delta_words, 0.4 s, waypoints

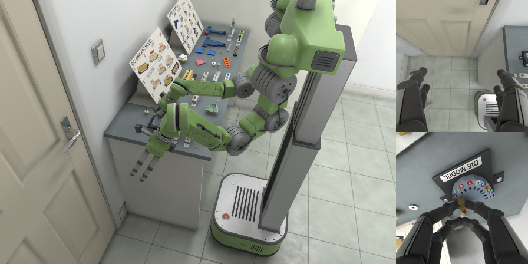R -168 1034 1147, -45 86 24, -61 -10 -79, 7, tips 18 -11 146, 18 11 147, -18 5 146, -18 -5 146. L -148 787 638, -44 89 12, 26 0 97, 126, tips 18 74 147, 18 -74 147, -18 -74 147, -18 74 147. Base. Camera 1085, 2 71 70, 100 -3 0

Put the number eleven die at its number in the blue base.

R right 1 down 6 tipaway 0 close 7t500514493i500478489m500483491r500517491 L left 1 B500500500
